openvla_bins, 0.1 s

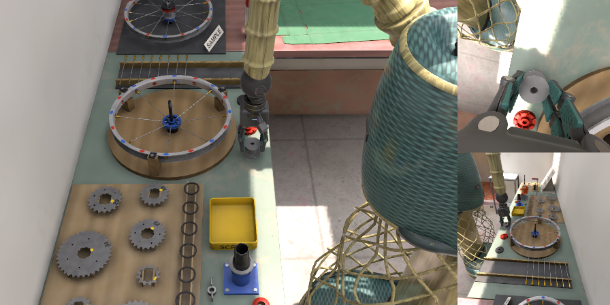R 72 -32 1535, -1 69 72, -100 0 -1, 47. Base. Camera 1130, 0 -70 -72

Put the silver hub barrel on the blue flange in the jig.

127 119 120 128 128 128 94 128 128 128
